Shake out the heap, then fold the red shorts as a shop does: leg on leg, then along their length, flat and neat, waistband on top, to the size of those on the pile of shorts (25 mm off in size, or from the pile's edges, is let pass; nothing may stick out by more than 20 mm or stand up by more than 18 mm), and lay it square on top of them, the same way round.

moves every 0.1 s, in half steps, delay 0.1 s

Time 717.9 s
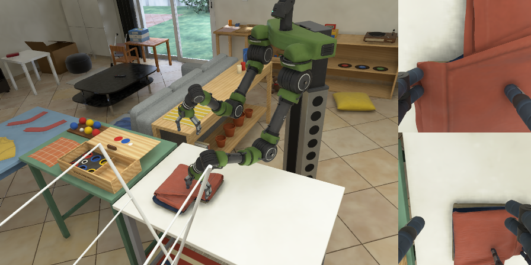C531 R466710603500600500592500462099t500441646i512557647m488558647e531705647 L475755531494600503416494554100t500559646i512442647m488442646e563724565

hold
hold
L501506502t500501500
Lm500500501
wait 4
L504506503
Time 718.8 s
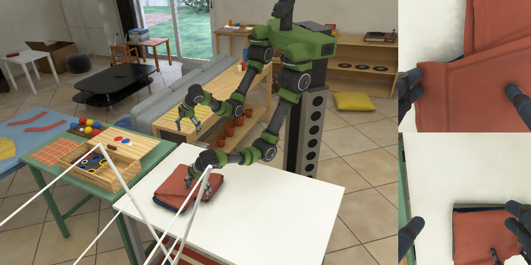C531 R466710603500600500592500462099t500441646i512557647m488558647e531705647 L475755531495600502416494554100t500559646i512442647m488442647e563724565

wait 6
L501490502501500502500
L501482502
L501466502
L502452504
L502440504501500502500
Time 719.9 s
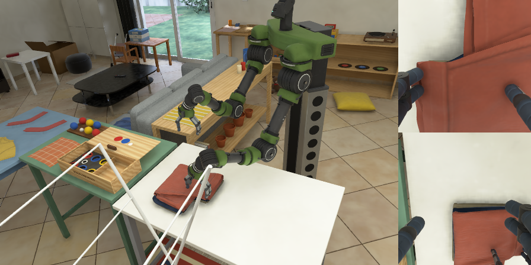C531 R466710603500600500592500462099t500441646i512557647m488558647e531705647 L475753531495600503416494554101t500559646i512442647m488442647e562724565

L503434501
L502432499
L502432495499500498500
L501430488
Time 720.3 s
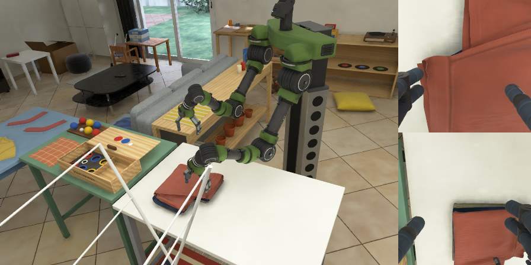C531 R466710603500600500592500462099t500441646i512557647m488558647e531705647 L475743531494600503416493554101t500559646i512442647m488442647e560722563

L502430481498500496500
L502430471
L501432460498500496500
L503436450
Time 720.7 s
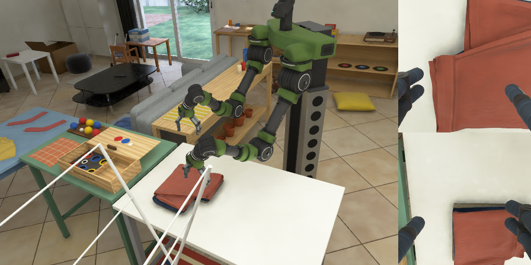C531 R466710603500600500592500462099t500441646i512557647m488558647e531705647 L475733527496600502416495554101t500559646i512442647m488442647e555718558

L504438443498500496500
L504442438
L503448437498500496500
L503454437
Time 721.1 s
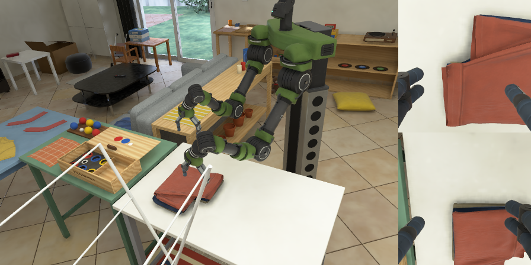C531 R466710603500600500592500462099t500441646i512557647m488558647e531705647 L475725519497600502416496554101t500559646i512442647m488442647e552713553

L504460438498500496500
L503466446
L504472452
L503482470
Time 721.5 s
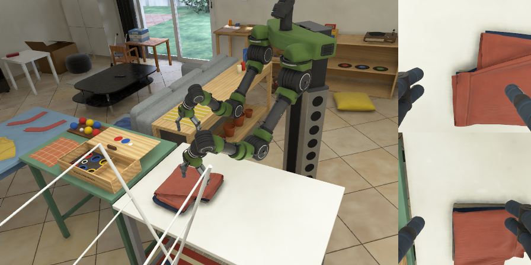C531 R466710603500600500592500462099t500441646i512557647m488558647e531705647 L475718508499600501416498554101t500559646i512442647m488442647e548706545

hold
L502494495
hold
hold
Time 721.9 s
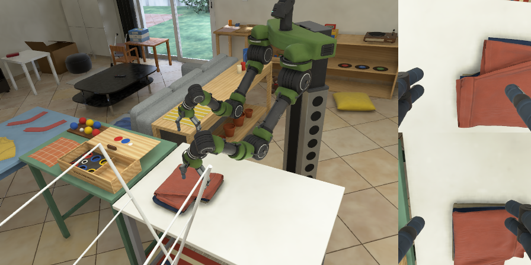C531 R466710603500600500592500462099t500441646i512557647m488558647e531705647 L476717505499600501416498554101t500559646i512442647m488442647e548704544

hold
hold
hold
hold
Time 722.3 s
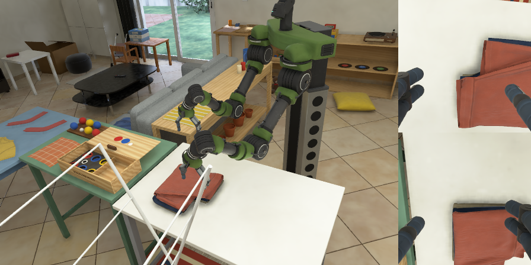C531 R466710603500600500592500462099t500441646i512557647m488558647e531705647 L476716505499600501416499554101t500559646i512442647m488442647e548704544

hold
hold
hold
hold
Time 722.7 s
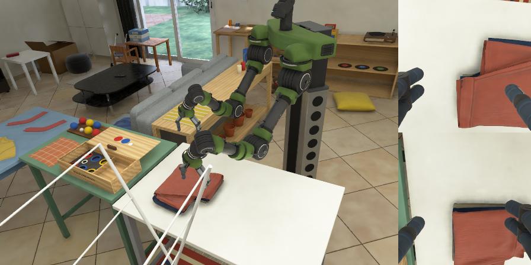C531 R466710603500600500592500462099t500441646i512557647m488558647e531705647 L476716505499600501416499554101t500559646i512442647m488442647e548704544

done
